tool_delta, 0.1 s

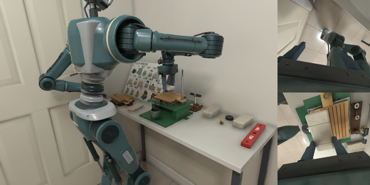R 151 283 981, 0 100 -1, 78 1 62, 53. L -299 523 1143, 4 99 -10, 83 -9 -55, 110. Base. Camera 1239, -2 30 95, 100 7 0

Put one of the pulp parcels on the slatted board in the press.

R498505499499499497497 L500500500500500500500 B500500500
